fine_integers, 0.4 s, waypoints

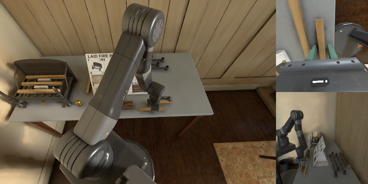R 37 -423 15, 0 1 -100, -65 76 1, 36. Base. Camera -127 -59 809, 35 -43 -83, -78 -62 0
3667,-42301,1550,-10911,29427,109,3640,0,0,0

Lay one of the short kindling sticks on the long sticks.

3672,-42312,1592,-10978,29405,93,1240,33,24,-3
